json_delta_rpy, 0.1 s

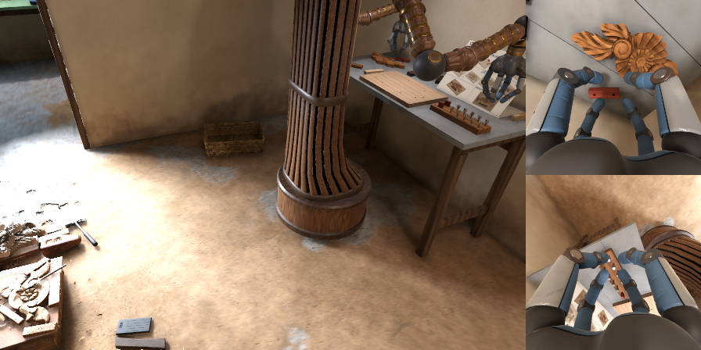R 385 -618 206, 0 0 -100, -32 95 0, 32, tips 0 -26 179, 26 0 179, 0 26 179, -26 0 179. L 725 394 104, 2 1 -100, -98 20 -2, 59, tips 0 39 179, 39 0 179, 0 -39 179, -39 0 179. Base. Camera -1059 -1568 808, 31 75 -58, 93 -37 1

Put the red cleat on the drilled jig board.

{"right": {"grip": 0.17}, "left": {"position": {"x": -2.0, "y": 0.4, "z": -1.7}, "rotation": {"roll": 0.0, "pitch": 0.2, "yaw": 0.0}}}
